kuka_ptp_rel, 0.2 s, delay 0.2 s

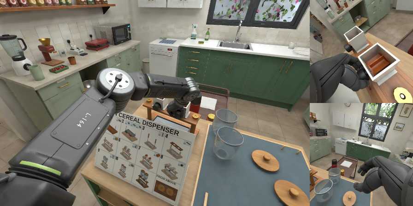R joints 74 67 -41 94 88 -69 35, 574 -331 453, 20 50 -84, 98 -8 19, 26, tips 12 20 104, 20 58 105, 5 59 106, -8 34 55, -18 32 50. L joints 99 15 -121 60 88 -75 131, 666 156 191, 16 -28 -95, -16 -95 26, 27, tips 12 -18 104, 20 -59 105, 5 -57 105, -9 -36 47, -19 -35 43. Torso joints 850. Base. Head 25 36. Camera 133 35 656, 73 34 -59, 42 -91 0

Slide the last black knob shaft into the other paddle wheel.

R: PTP_REL {A1 -0.02, A2 0.10, A3 0.04, A4 0.11, A5 0.05, A6 0.01, A7 0.04}
L: PTP_REL {A1 0.08, A2 0.08, A3 -0.02, A4 0.22, A5 -0.03, A6 -0.01, A7 0.13}
L: GRIP(29.8)
L: SET_thumb({thumb_x -1.0, thumb_y 8.5, thumb_z 2.0})
L: SET_index({index_x 1.1, index_y -6.1, index_z 0.8})
L: SET_middle({middle_x -0.1, middle_y -5.0, middle_z 1.3})
